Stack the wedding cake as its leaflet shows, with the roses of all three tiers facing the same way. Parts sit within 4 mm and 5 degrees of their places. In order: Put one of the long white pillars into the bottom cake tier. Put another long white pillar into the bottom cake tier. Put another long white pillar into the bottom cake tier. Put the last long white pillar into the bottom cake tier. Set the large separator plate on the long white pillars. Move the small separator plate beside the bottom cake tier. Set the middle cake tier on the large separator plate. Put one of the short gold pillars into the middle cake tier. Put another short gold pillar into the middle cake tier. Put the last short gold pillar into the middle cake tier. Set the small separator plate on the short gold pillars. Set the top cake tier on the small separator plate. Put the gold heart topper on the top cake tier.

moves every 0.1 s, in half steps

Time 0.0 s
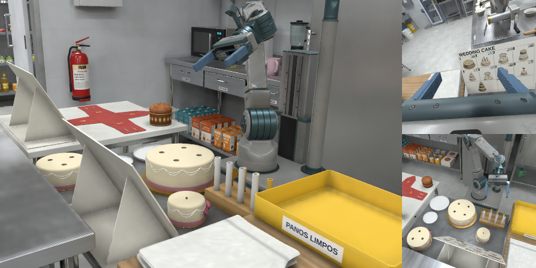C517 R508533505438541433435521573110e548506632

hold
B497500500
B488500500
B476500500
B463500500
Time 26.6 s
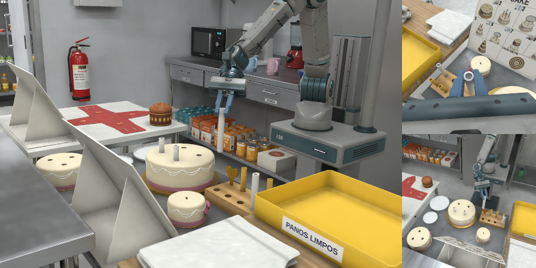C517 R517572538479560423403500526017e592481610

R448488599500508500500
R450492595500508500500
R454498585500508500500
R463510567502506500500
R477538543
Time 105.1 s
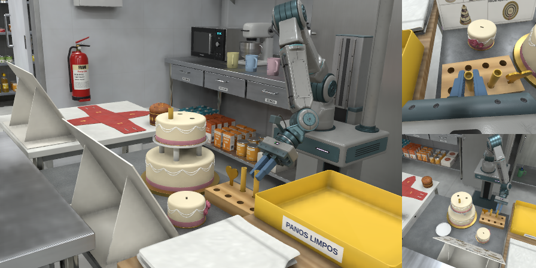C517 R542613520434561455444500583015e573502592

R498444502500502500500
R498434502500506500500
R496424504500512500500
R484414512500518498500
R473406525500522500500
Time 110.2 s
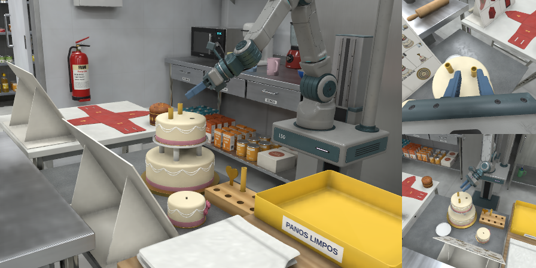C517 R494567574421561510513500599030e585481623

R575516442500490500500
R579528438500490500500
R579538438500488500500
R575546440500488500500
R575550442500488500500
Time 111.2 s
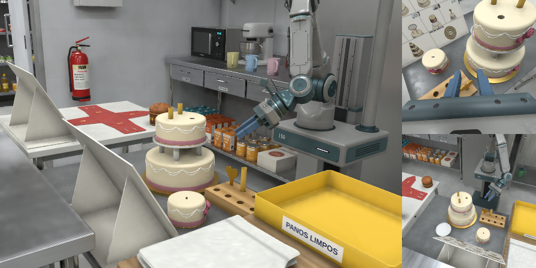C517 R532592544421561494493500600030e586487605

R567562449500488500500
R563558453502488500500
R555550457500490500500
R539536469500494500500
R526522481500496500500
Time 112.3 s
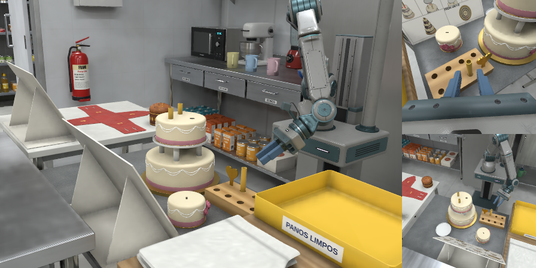C517 R546606533422561487484500599030e584497590

R466524495
R456532493
R452536493
R454534495
R466526495
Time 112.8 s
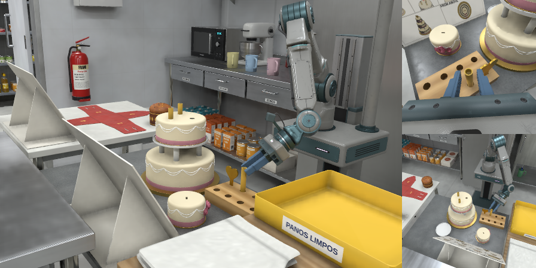C517 R535614531422561488484500599030e578504587

R478516496
R490508498
hold
hold
R500500500500500498470
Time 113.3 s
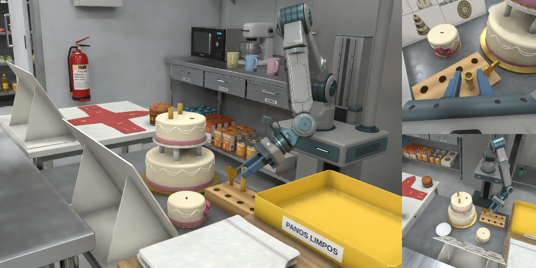C517 R533616531422561487484500599030e576506586

hold
R500498502500500500500
hold
R500500500
hold
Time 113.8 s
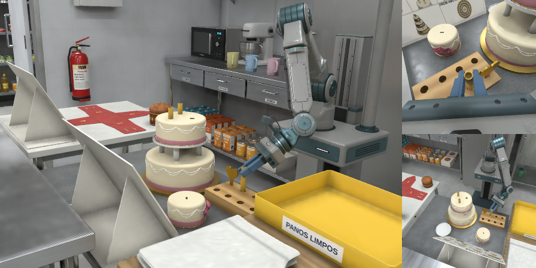C517 R533616531422561487484500599014e576505586

hold
hold
R500486500
R500472500
R500452502
R500438502500502500500
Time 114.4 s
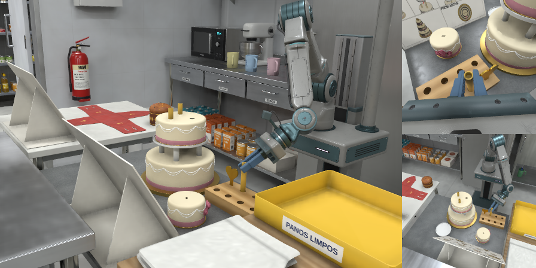C517 R533610531422561487484500599014e577502589

R498422504500506500500
R492410506500510500500
R480404516500512500500
R467402527500514500500
R453408537500514500500
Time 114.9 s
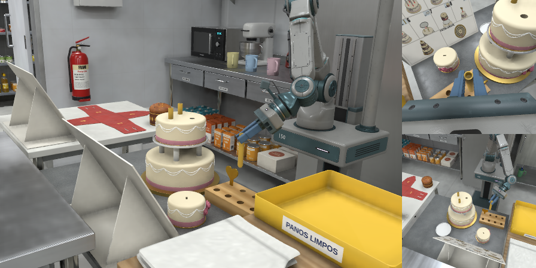C517 R529587534421561494492500600014e584490601

R445414543500512500500
R439420545500512502500
R437420547500514502500
R437422549500514502500
R437424551500512500500
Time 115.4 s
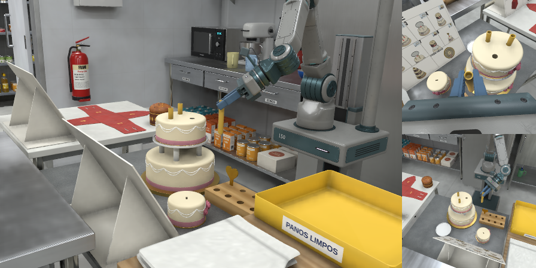C517 R514566546421561504504500600014e588483613

R433436559500512500500
R429452568500514502500
R431474569500514502500
R441490565500510500500e484498522
R459506547500506500500
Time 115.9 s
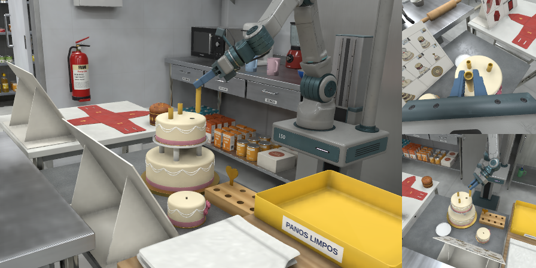C517 R497556563422561512515500599014e587481621

R479514526500504500500
R492512508
hold
hold
hold
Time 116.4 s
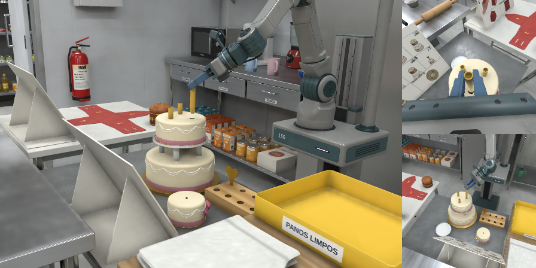C517 R494558566422561514517500599014e585481621

R500488498
R500474500
R498460504
R494456510
R479470528
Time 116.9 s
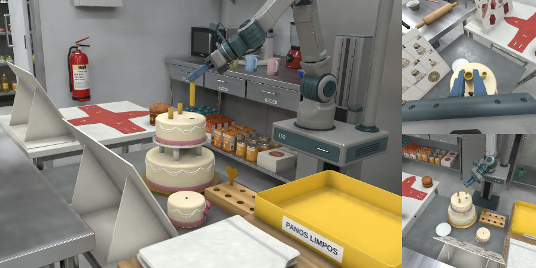C517 R493551567422561514517500599014e588480623

R463488549
R455500559
R459504553498500502500
R473522535
R486540516
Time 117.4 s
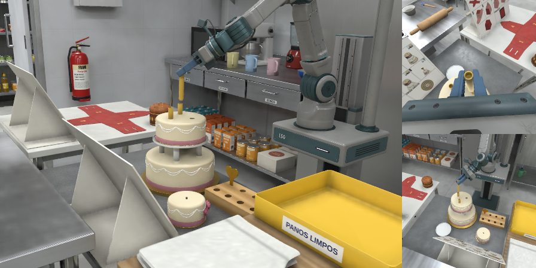C517 R484551579422561513517501598014e587479627

R496544504
R500536500
R500538502
hold
hold
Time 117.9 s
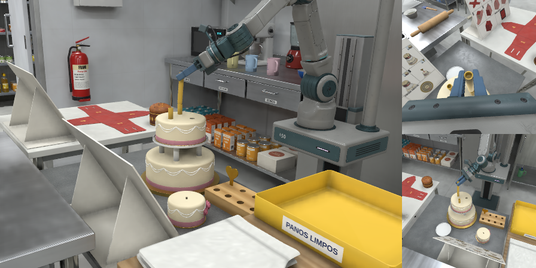C517 R484553579419558512517503599014e586479627

hold
R494530500
R496518500
R496502500
R496486502
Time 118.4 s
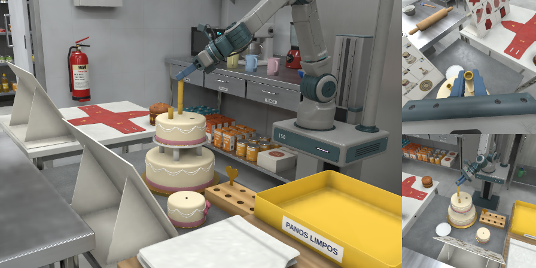C517 R483553579421560513517501599014e587480627

R498474502
R500472500
R502484500
hold
hold
R500500500
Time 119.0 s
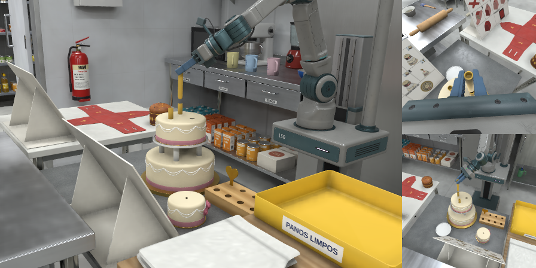C517 R483549580422561513517501598014e588479628

R500500498
R504500492
R512500484
R525500469502500500500
R535502455
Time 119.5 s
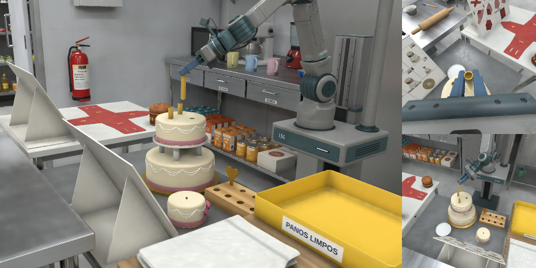C517 R487549575422560514517500599014e588479627

R539508449500500498500
R537516451
R525532467
R514544482
R504542494502498500500
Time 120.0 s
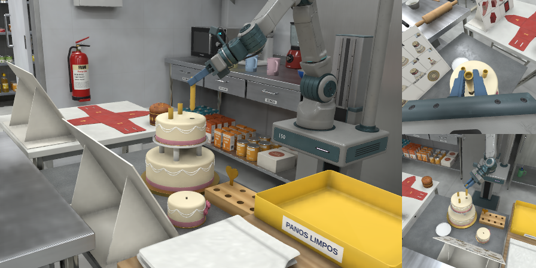C517 R494556566422561514517500599014e587481622

R502528500
R502514500
hold
R500500500
hold
R500502500
R496512500
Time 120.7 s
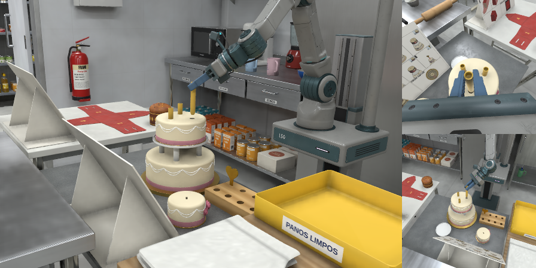C517 R494559566422561513516499599014e585481621

R494526500
R494544500
R498562500
R500572502
R500570502
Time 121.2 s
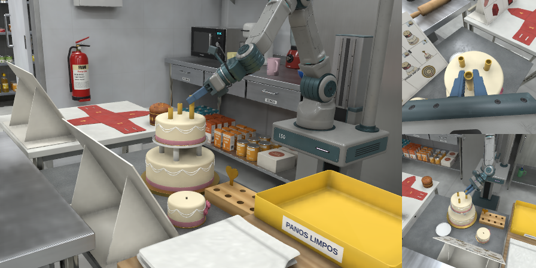C517 R493571566422561513516499599014e580485617

R500554500
R500538500
R500518502
R500506502500500500519
hold
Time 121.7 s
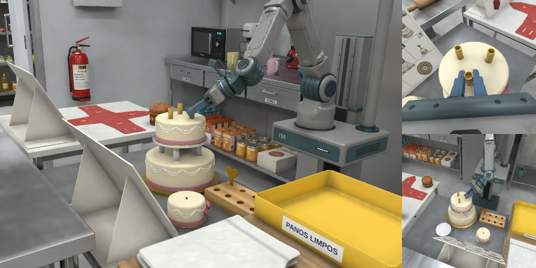C517 R493579566421561513516500599014e577487614

hold
hold
hold
hold
hold
R504486498
